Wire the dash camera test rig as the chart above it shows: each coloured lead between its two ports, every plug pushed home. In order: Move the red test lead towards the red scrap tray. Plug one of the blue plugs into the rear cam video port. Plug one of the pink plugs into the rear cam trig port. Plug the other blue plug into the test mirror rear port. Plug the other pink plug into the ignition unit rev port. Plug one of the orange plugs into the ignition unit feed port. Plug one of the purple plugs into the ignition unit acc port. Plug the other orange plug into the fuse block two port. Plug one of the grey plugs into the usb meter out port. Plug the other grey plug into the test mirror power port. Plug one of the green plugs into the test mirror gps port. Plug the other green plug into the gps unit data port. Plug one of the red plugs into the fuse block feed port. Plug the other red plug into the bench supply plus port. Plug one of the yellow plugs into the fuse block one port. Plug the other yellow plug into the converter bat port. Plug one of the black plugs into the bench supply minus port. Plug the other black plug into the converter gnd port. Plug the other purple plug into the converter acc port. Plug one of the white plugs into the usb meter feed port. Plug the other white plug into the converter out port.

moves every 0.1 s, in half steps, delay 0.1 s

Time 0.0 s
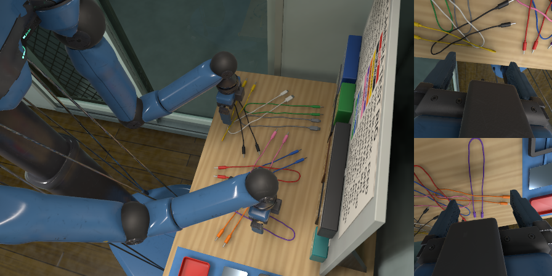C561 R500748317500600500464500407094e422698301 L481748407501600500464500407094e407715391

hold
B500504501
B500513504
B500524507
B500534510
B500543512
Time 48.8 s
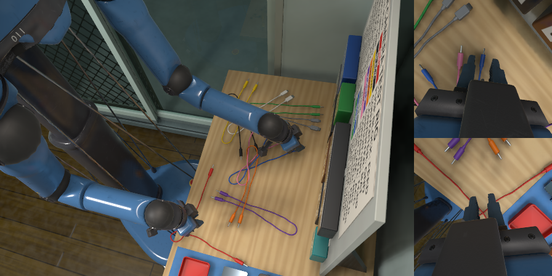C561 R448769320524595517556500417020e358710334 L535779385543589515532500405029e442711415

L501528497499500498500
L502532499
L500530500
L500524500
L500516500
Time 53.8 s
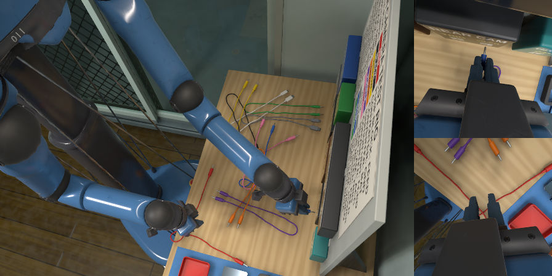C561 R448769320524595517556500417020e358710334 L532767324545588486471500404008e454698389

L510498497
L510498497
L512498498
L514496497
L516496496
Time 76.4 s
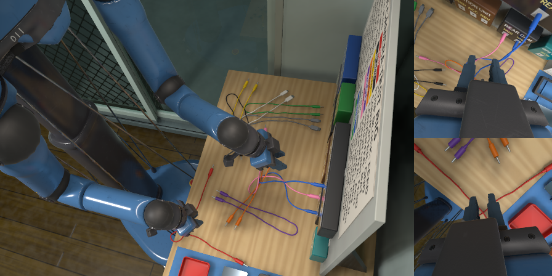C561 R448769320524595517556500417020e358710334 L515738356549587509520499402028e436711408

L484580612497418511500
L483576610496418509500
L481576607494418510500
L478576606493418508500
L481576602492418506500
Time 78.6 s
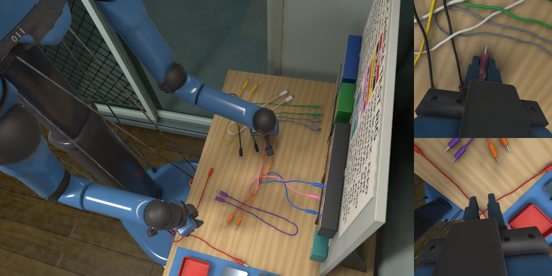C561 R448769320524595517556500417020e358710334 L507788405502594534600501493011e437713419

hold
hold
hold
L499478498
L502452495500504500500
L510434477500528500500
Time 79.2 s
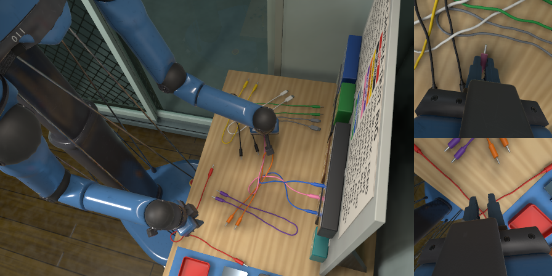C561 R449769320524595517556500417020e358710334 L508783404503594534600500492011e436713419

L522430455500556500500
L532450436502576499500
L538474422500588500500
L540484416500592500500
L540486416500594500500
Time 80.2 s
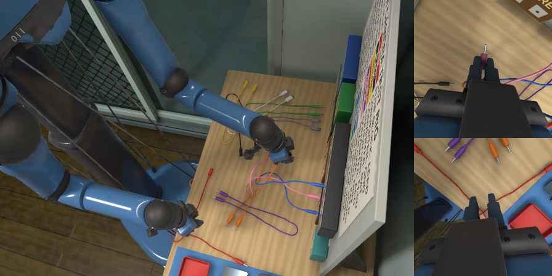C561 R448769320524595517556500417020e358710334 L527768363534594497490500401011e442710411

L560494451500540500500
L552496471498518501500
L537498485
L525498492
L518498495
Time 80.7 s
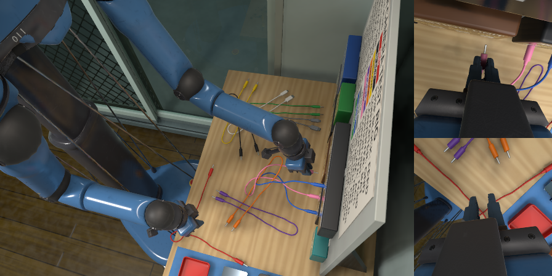C561 R449769320524596517556500417020e358710334 L539767355533594490472500404011e453705405

L509498500
hold
L500500500
hold
hold
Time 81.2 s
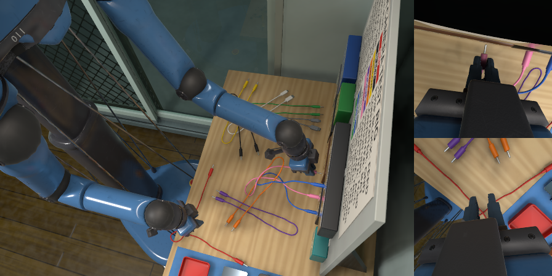C561 R448769320524595517556500417020e358710334 L540767355533594490472500404011e454704404

L502500499500502500500
L504500500
L506500499
L508500498
L510500497
L516500496
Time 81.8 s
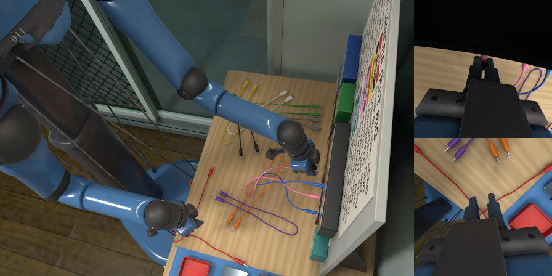C561 R448769320524595517556500417020e358710334 L541767355532594490471500404011e456703403

L515500494
L515498494
L515498494
L515498494
L520496494
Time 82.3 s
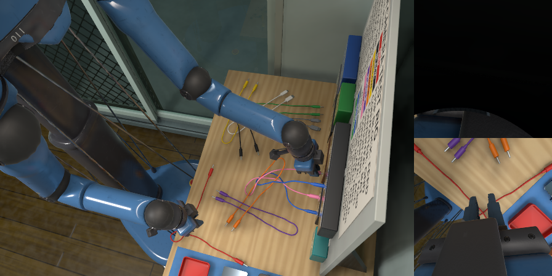C561 R448769320524595517556500417020e358710334 L544767354532594490471500404011e459701402

L521496493
L525496492500500496500
L525496492
L527496491
L531496491
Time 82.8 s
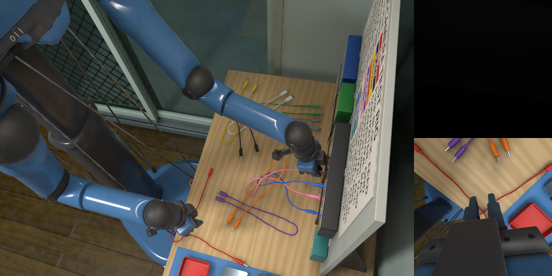C561 R448769320525595517556500417020e358710334 L545767354530595492471501404011e462699400

L533494490
L535494489
L538494487
L506504499500500500500
hold
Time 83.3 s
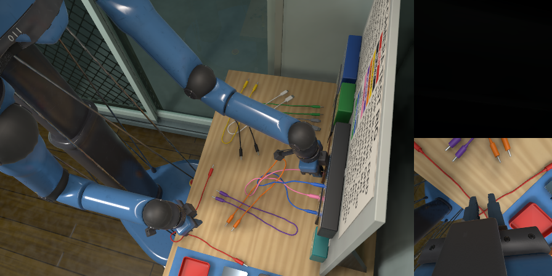C561 R447769320525595517556500417020e358710334 L546767353529595492471501404011e463698400

hold
hold
hold
hold
L502502499500500500500
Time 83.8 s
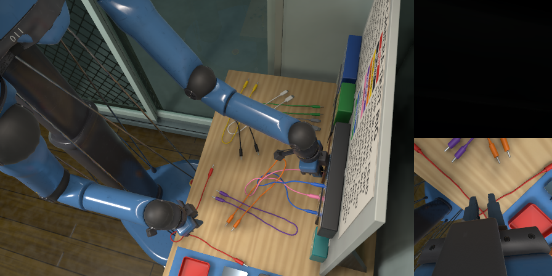C561 R448769320525595517556500417020e358710334 L546767353529595492471501404011e463698400

hold
hold
hold
L500500500
hold
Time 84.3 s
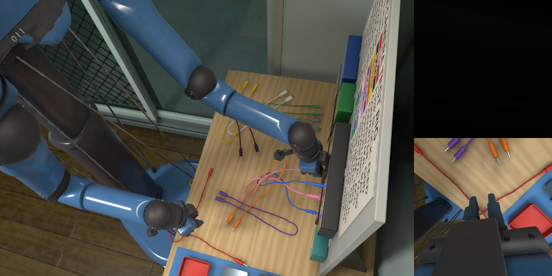C561 R448769320524595517556500417020e358710334 L546767353529595492471501404011e462698400

hold
hold
hold
hold
hold
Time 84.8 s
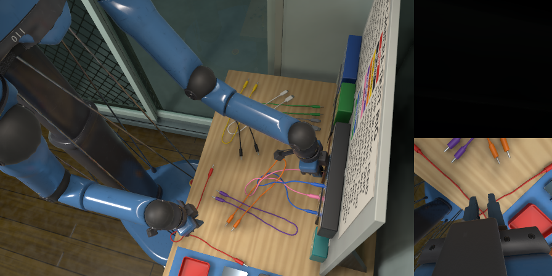C561 R448769320524595517556500417020e358710334 L546767353529595492471501404011e462699400

hold
L500500500500500500517
L502502499
L504504498
hold
L504504500
hold
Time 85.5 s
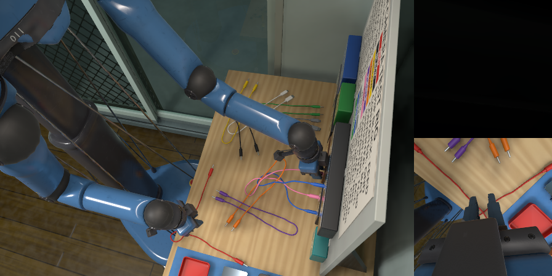C561 R448769320525595517556500417020e358710334 L546768353529595492471501404027e463698400

hold
hold
L499490503
L491478505
L471472508
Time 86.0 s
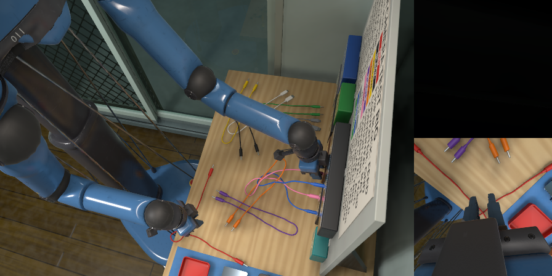C561 R449769320524596517556500417020e358710334 L545765354529595492472501404028e461699401

L453470513
L438474519
L426480522
L419482526
L414480526500502500500
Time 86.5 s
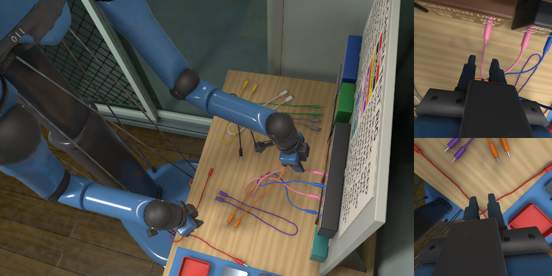C561 R448769320524595517556500417020e358710334 L528759359530595492471501404028e445709409

L407480521500508500500
L400482511500518500500
L400494484500544500500
L408508457500570500500
L428516438499584498500
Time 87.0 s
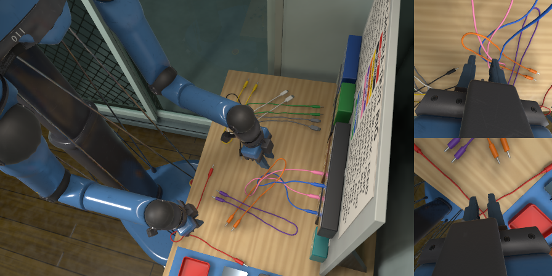C561 R448769320524595517556500417020e358710334 L502756357526595482442501418028e428714420

L444522430497588499500
L449526427498588501500
L449526427498588501500
L453526430497590499500
L456530433497588499500
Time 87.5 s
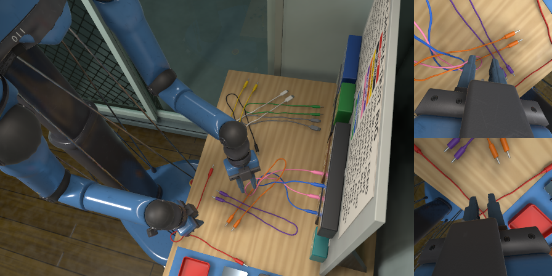C561 R449769320524596517556500417020e358710334 L488763338505594467401501489028e430713415

L468534438498584501500
L478538444498578501500
L484538452498568501500
L487534462498556501500
L489532474498540501500
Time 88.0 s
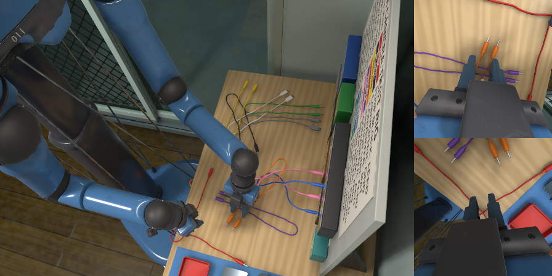C561 R449769320524596517556500417020e358710334 L481773324482594471416501555028e440708401

L490532485500526500500
L494528492500514500500
L498522496
L500514500
hold
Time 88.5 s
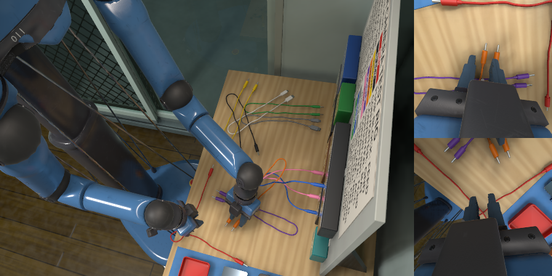C561 R448769320524595517556500417020e358710334 L480780321478594474424500565028e444706397

hold
hold
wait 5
L497512499500498500496
L496526497500494500500
L496530497
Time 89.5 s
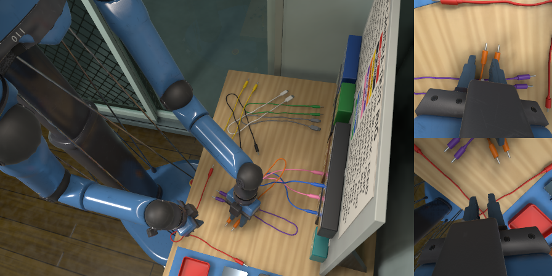C561 R448769320524595517556500417020e358710334 L479782321478594473423500564028e444705397

L499528498500498500500
L499524498
L500518500
hold
hold
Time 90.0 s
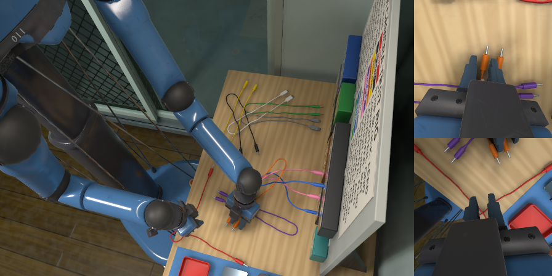C561 R448769320524595517556500417020e358710334 L479789321479594473422500563024e445704395

hold
hold
L500500500500500500476
hold
hold
hold
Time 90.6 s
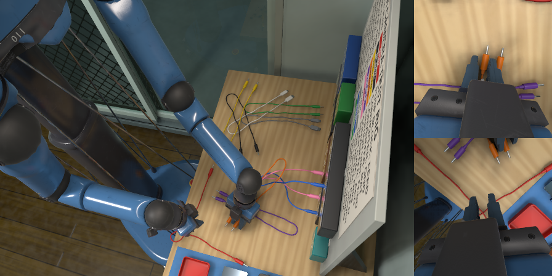C561 R448769320524595517556500417020e358710334 L479789321479594473422500562011e445704395

hold
hold
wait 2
L500482500
L499462498
L490440494499498503500
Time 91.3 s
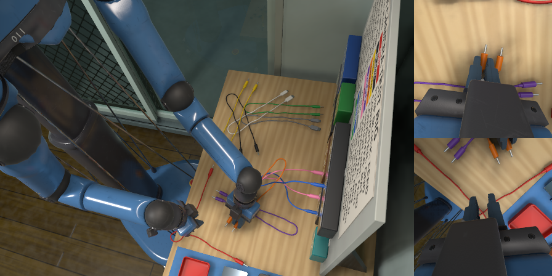C561 R449769320524595517556500417020e358710334 L479785321479594473422501562011e444705396

L480420488494496505500
L463406472486490512500
L449406461480484517500
L454424481482474514500
L468446512488464508500
